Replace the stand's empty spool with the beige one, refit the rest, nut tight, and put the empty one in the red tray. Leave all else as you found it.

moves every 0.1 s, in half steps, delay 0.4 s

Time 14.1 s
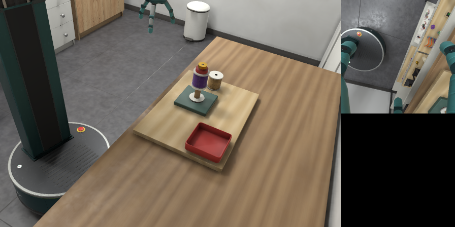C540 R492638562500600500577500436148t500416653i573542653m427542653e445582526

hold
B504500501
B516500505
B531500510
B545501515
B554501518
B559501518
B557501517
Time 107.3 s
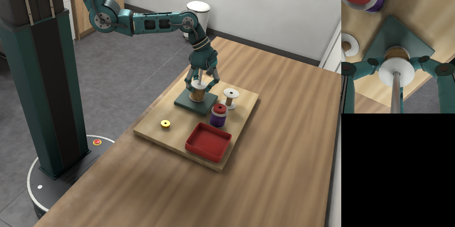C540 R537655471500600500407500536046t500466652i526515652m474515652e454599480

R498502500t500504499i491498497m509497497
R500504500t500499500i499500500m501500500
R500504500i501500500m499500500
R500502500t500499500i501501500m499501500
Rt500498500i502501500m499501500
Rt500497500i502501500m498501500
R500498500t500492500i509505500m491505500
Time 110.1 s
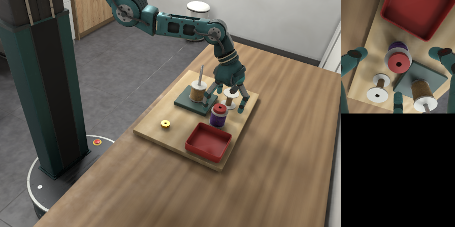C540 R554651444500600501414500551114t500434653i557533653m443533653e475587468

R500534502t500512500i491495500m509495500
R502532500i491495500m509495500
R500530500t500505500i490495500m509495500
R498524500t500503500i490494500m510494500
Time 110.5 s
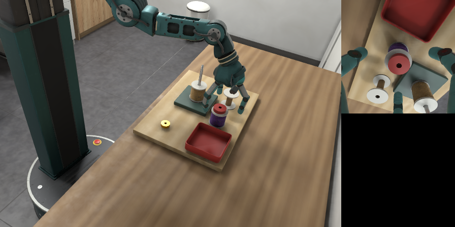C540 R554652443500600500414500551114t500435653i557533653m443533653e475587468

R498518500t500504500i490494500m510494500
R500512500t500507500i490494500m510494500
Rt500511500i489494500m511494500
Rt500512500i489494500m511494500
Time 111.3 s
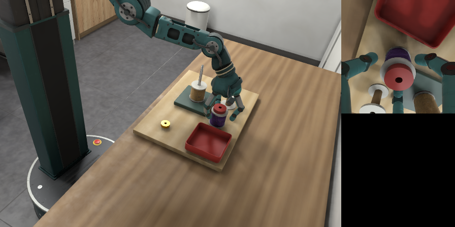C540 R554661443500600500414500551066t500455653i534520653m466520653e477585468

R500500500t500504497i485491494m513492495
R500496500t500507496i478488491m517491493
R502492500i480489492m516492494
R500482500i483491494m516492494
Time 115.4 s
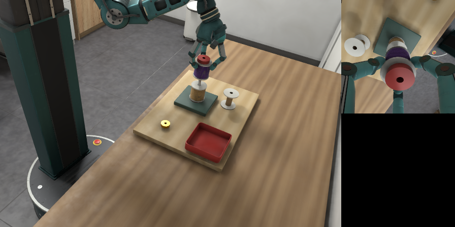C540 R538632471495600501414495551046t500467652i527516653m474515652e463595481

R500508500i480494493m518497494
Ri480494493m518497494
Ri480494493m518497494
Ri480494493m517497495
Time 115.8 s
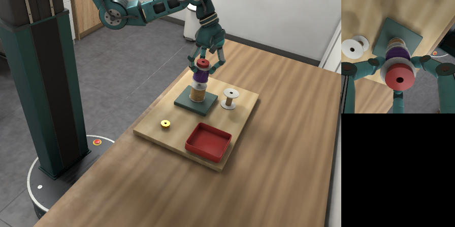C540 R538635471496600501414496551046t500467652i527516653m474515652e462596481

Ri480494493m517497495
R500500500i480494493m518496494
R498502500500500494500i480495493m518496494
R496504502499500490500i480495493m518496494
R494504502500500492500i480495493m518496494
R496504500i480495493m518496494
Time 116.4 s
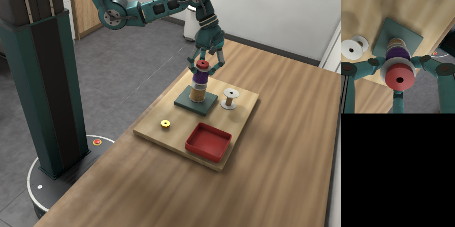C540 R538636471496600501414496551046t500467652i527516653m474515652e462596481

R500506500i480495493m518496494
R502508498500500502500i480495493m518496494
R502508498i479495493m518496494
R502508500i479495493m518496494
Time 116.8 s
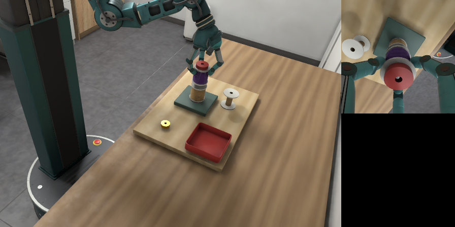C540 R537637472501600501414500551046t500467652i527516653m474515652e458598481

R500510500i480495493m518496494
R498510500i479495493m518496494
Ri479495493m518496494
Ri479495493m518496494
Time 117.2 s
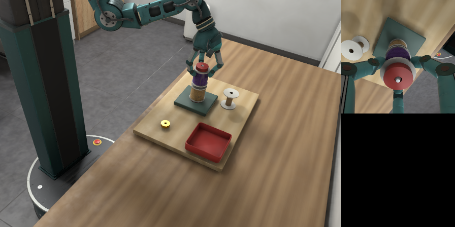C540 R537639471500600501414499551046t500467652i527516653m474515652e458598481

Ri479495493m518496494
Ri479495493m518496494
R500500500t500504499i485495495m513496496
R500502500t500501500i495499499m505499499
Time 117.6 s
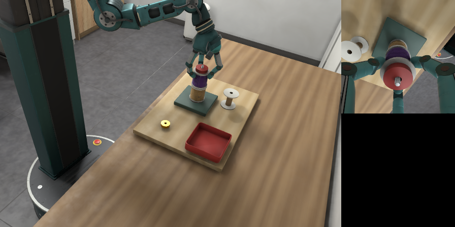C540 R537640472500600501414499551046t500467652i527516653m474515652e458598481

R500504500t500499500i501500500m499500500
Rt500499500
R500502500t500498500i501501500m499501500
Rt500497500i501501500m498501500
R500500500t500494500i506503500m494504500
R500496500t500489500i510506499m489507499
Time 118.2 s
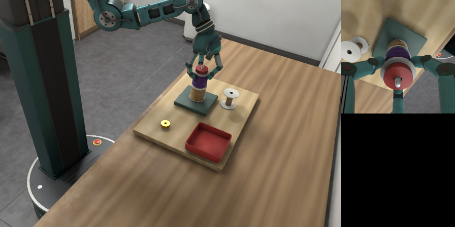C540 R537641472500600501414499551048t500466652i529517653m473515653e458598481

R500492500t500485500i513508499m486508499
R500482500500502500500i511506500m488507500
R500470500t500494500
R496454498500504500500i503502500
R490446497500506500500
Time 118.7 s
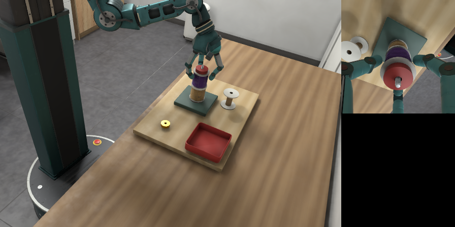C540 R537641472500600501414499551063t500459652i535520653m467519653e458598481

R475456489500506500500
R459476480500506502500
R440502469500506502500
R429524458500508500500
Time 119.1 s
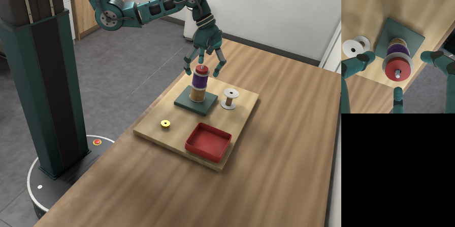C540 R537635471500600501415500552087t500448652i545526653m455526653e459597481

R429546448500508500500
R436560440500510502500
R446568435498510502500
R456570430498510500500
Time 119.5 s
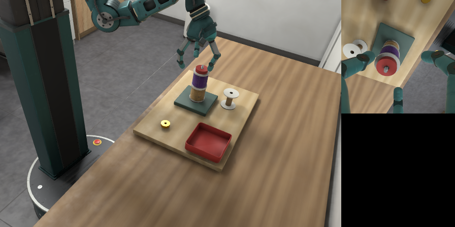C540 R529629468500600501417499556087t500448652i545526653m455526653e454599480

R464570428498510500500
R472568430498508500500
R482558437498508500500
R487548449498506498500
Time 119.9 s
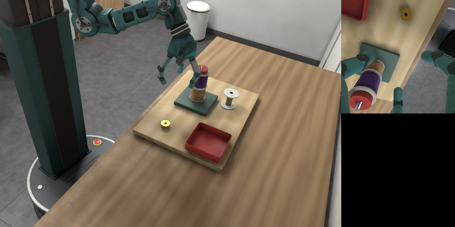C540 R515641455500600501421499561087t500448652i545526653m455526653e440603478

R494534462498504498500
R495522478
R499510490500502500500
R500502496
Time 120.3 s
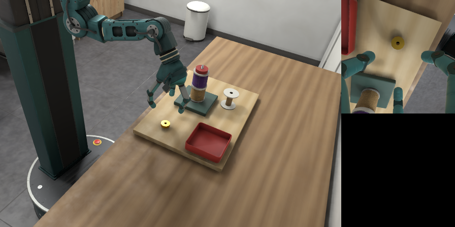C540 R509655441499600501425499566087t500448652i545526653m455526653e436604477

hold
hold
R500512500t500503500i498499500m502499500
R500526500t500509500i493496500m507496500
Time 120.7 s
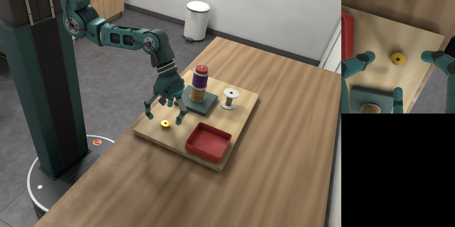C540 R508660435500600501427500568087t500448652i545526653m455526653e436603476

R500532500t500512500i490494500m510494500
R500534500t500512500i490494500m510494500
R500530500t500512500i489494500m511494500
R500524500t500512500i489494500m511494500
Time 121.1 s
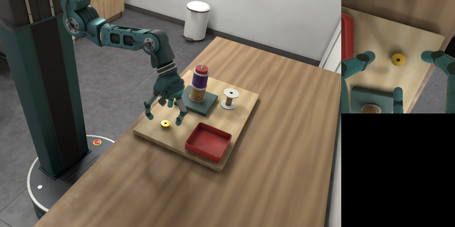C540 R508661435500600501427500568087t500448652i545526653m455526653e436603476

R502516500t500512500i489494500m511494500
R500512500t500512500i489494500m511494500
Rt500512500i489494500m511494500
Rt500502500i494497500m505497500
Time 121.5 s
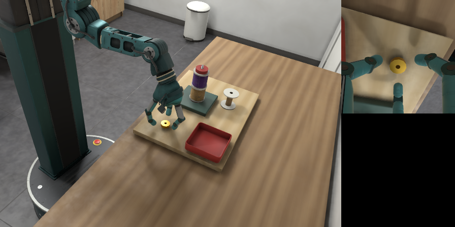C540 R508668435500600501427499568059t500463652i534519653m467519653e436603476

R500500500t500503498i494497497m506497497
Rt500510495i487492492m513492492
Rt500516492i481489488m519489488
hold
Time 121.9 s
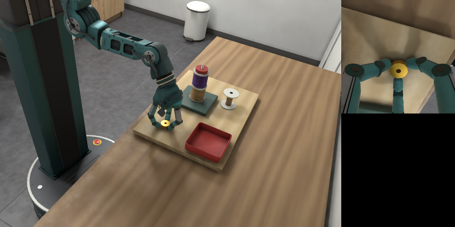C540 R508670435500600501427500568029t500479653i521512653m480512653e437603476

Rt500514493i483490490m517490490
hold
hold
R500498500
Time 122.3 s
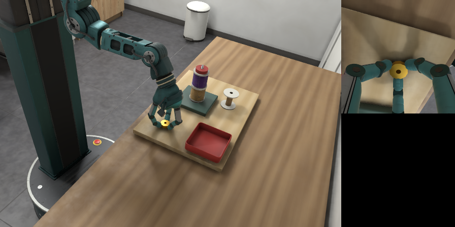C540 R508670435500600501427500568025t500479652i519511652m482510652e437603476

hold
hold
hold
R500496500
R500492500
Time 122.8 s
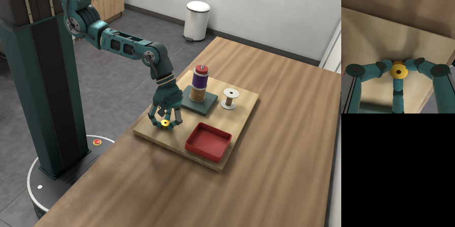C540 R508670435500600500427500568025t500480651i519511651m482510652e437603476

R500484500
R500474502500498500500
R506458508500494500500
R513444515500490500500
R522430527500486500500
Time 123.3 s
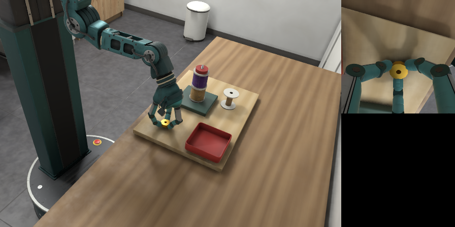C540 R508669435500600500427500568025t500480651i519511651m482510652e437603476

R530424536500484500500
R539422546500484500500i483489491m517489491
R541422552500484502500i483489491m517489491
R543424556500484502500i483489491m516489491
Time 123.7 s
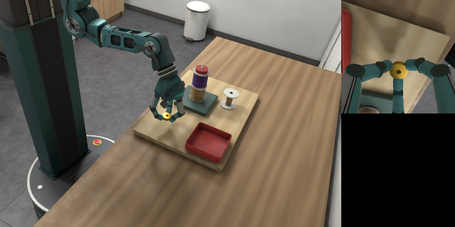C540 R510661437500600500424500565025t500480651i519511651m482510652e436603476

R547428557502484500500i483489490m517489490
R550430559502482500500i483489490m517489490
R550432559502482500500i484489490m517489490
R548438559500484500500i484489491m517489491
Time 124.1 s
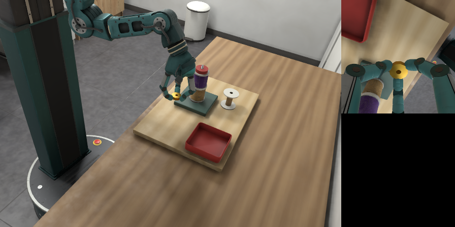C540 R517645446500600499417500556025t500480651i519511651m482510652e441603476

R545444557500486500500i484489491m516489490
R539454550502488500500i484489491m516489490
R532466540502490500500i484489491m516489490
R524482529500492500500i484488491m516489490
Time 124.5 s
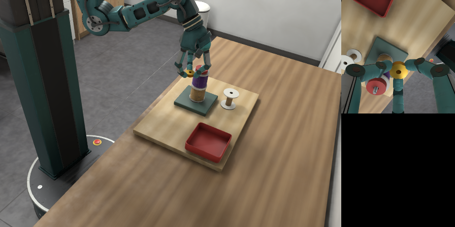C540 R527630458500600500411500545025t500480651i519511651m482510652e452600477

R515494519i484488491m516489491
R506500508502498500500i484488491m516489491
R502500502i484488491m516489491
Ri484488491m516489491
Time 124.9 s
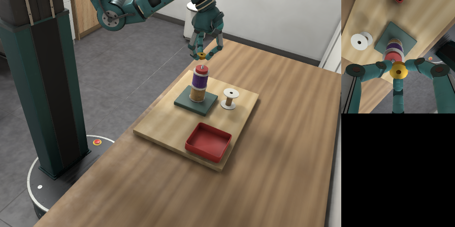C540 R535620469500600500407500537025t500480651i519511651m482510651e462596479

Ri484488491m516489491
Ri484488491m516489491
R500506500i484488491m516489491
R500514500i484488491m516489491
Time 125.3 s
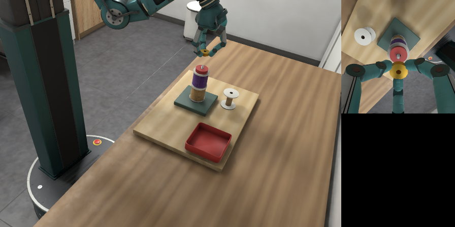C540 R537620471500600500406500535025t500480651i519511651m482510651e464595480

R500526500i484488491m516489491
R502532500i484488491m516489491
R500532500i484488491m516489491
R500526500i484488491m516488491
R500516500t500514493i484488491m516488491
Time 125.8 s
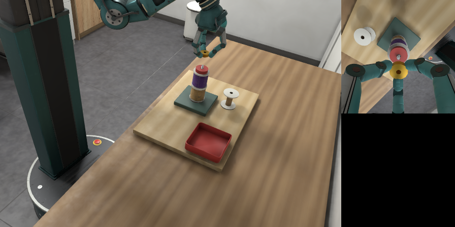C540 R538621471500600501406500535025t500480651i519511651m482510651e463595480

R500508500i484488491m516488491
R500506500i484488491m516488491
R500506500i484488491m516488491
R500506500i484488491m516488491
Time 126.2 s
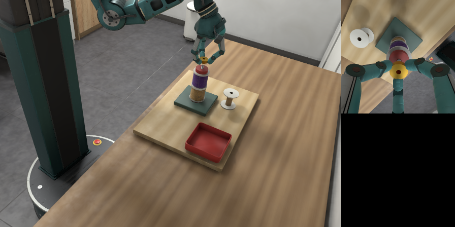C540 R538627471500600501406500535025t500480651i519511651m482510651e461596480

R500506500i484488491m516488491
Ri485488491m516488491
R500504500i484488491m516488491
Ri485488491m516488491
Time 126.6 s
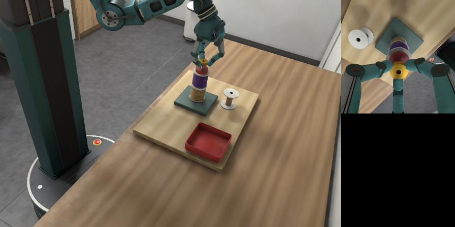C540 R538629471500600501406500535025t500480651i519511651m482511651e460597480

Ri485487491m516488491
R500500500498502500500t500511495i488490494m512491494
R500502500498512500500t500504498i496497498m504497498
R500504500500522500500t500499500i501500500m499500500
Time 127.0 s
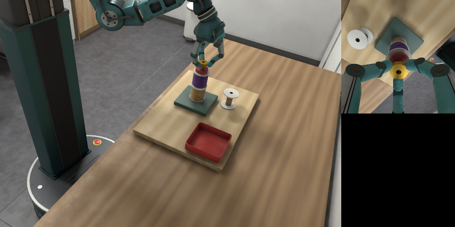C540 R538630471500600501406500535025t500480651i519511651m482511651e460597480

R500502500500530500500t500499500
R500500500500536500500t500498500i501501500m499501500
R500500500500538500500t500498500i501501500m498501500
R500500498500536500500t500494500i504503500m495503500
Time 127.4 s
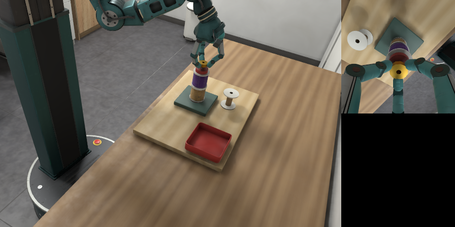C540 R538630471500600500407500538026t500480651i519511652m481511652e460597480

R498500494500522500500t500488500i511506500m490506500
R495500490t500484500i514508500m486508500
R495500484t500484500i513508500m486508500
R495500480
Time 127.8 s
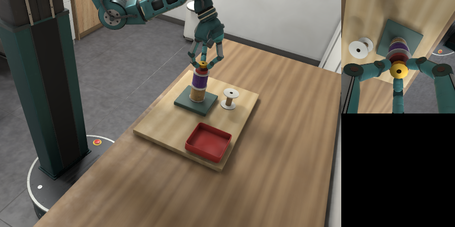C540 R538631471500600500419500559031t500477652i522513652m479512652e461596481

R495500478t500495500
R499500478
R510500467t500500501
R519500457
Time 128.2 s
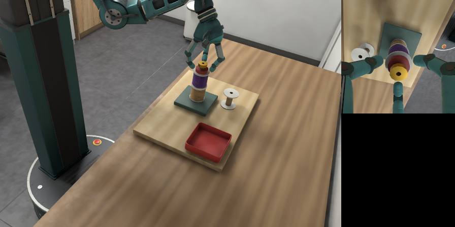C540 R537631469500600500426500567063t500460652i535520652m466520652e462596481

R515500455m503498500
R506500460m507496500
R490502465m509495500
R475502475m510494500
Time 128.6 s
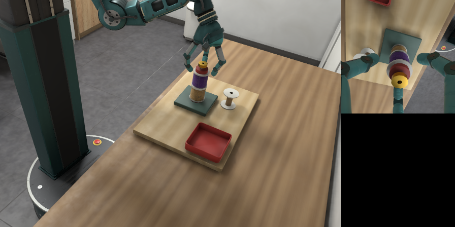C540 R537631464500600500425500567075t500455652i539522652m458524652e462596479

R463500492m509495499
R461500510
R463502526
R470504536m497502501
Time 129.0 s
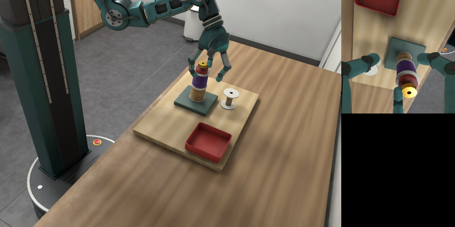C540 R540631457500600500426500567076t500455653i539522652m457525653e464595476

R482504541m493504502
R497504542m490506502
R512504535m487507503
R526504525m485508503
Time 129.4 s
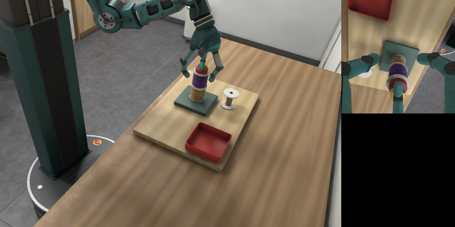C540 R533630456501600500426500567066t500456653i539522652m470517651e459597477

R535502508m488507502
R538500492m493504500
R533500476m500500499
R526500468
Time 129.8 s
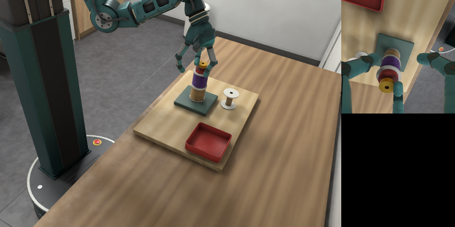C540 R530631464500600500425500567067t500455653i539522652m468519652e457598479

R514500465m505497499
R502500466m508495499
R488500471m509495499
R477500477m511494499
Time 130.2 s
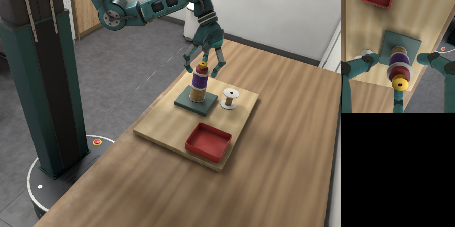C540 R538631463500600500425500567078t500455653i539522652m454526653e462596479

R465502492m509495499
R458502508m506496500
R459502524
R468504536m497502501
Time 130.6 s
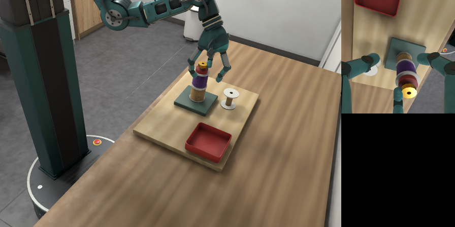C540 R540631457501600500426500567076t500456653i539522652m456525652e464595476

R483504543m494504502
R495504544m490506502
R510504537m487508503
R524504525m484509503
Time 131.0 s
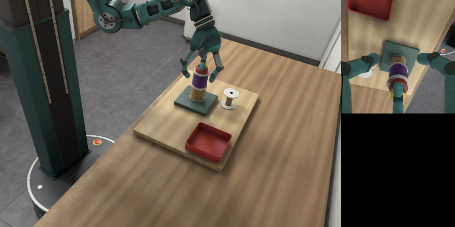C540 R533631456501600500426501567066t500456653i539522652m470518651e459597477

R535502508m486508502
R537502490m492505500
R533502476m499501500
R524500469m503498499
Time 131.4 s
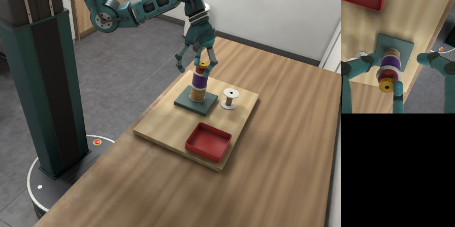C540 R530631464500600500425500567067t500455653i539522652m469518651e457598479

R514498467m506496499
R502498466m509495499
R488500471m510494499
R477502477m511494499
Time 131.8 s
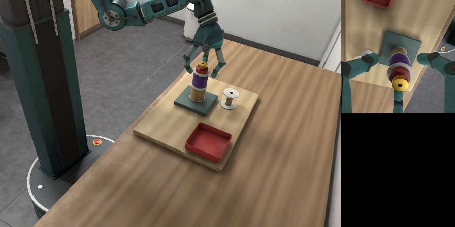C540 R538631463500600500425500567078t500455653i539522652m454527653e462596479

R465502492m509495499
R458502508
R459502524
R468504536m497502501
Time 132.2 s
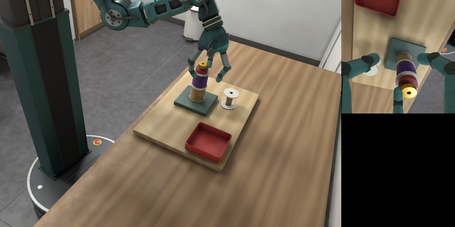C540 R540631457501600500426500567076t500456653i539522652m457525653e464595476

R483504543m494504502
R495504544m490506503
R510504537m487508503
R524504527m484509503
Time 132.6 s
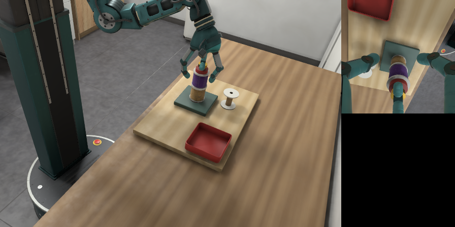C540 R533631456501600500426501567066t500456653i539522652m470518651e459597477

R535504514m486508502
R536502506m491505500
R520500503m500500499
R504498500m504498499
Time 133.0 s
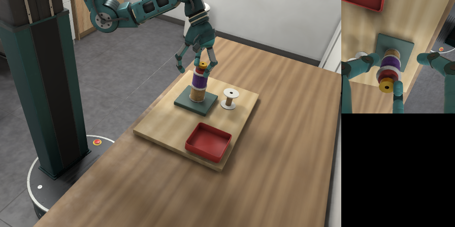C540 R530631464500600500425500567066t500455653i539522652m469518652e457598479

Rm505497500
hold
Rm502499500
hold
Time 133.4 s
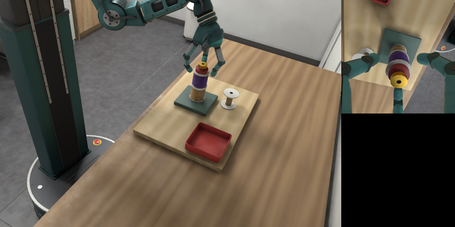C540 R537632466500600500425500567077t500455653i539522652m456525653e461596480

R502502500
R502502500
R500502500
hold
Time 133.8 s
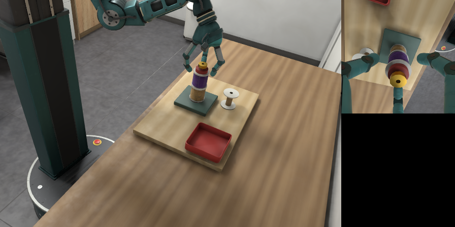C540 R536631466500600500425500567073t500456653i539522652m460523653e461596480

hold
hold
R511500479
R520500459
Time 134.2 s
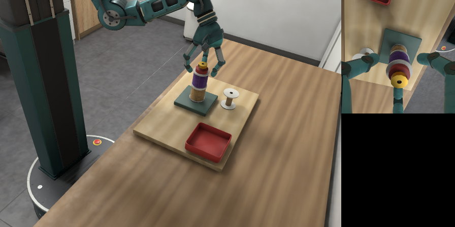C540 R537632466500600500425500567073t500456653i539522652m461523653e461596480

R517500453
R506500458m506496500
R490500465m508495499
R477500475m509495499
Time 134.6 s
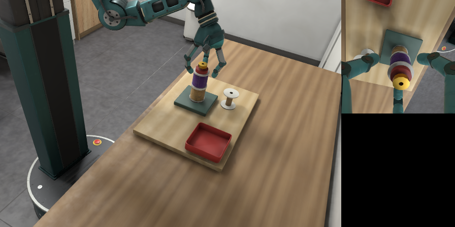C540 R538632463500600500425500567075t500456653i539522652m457525653e462596479

R466502494m507496499
R461502510m503498500
R461504526
R468504536m494503501
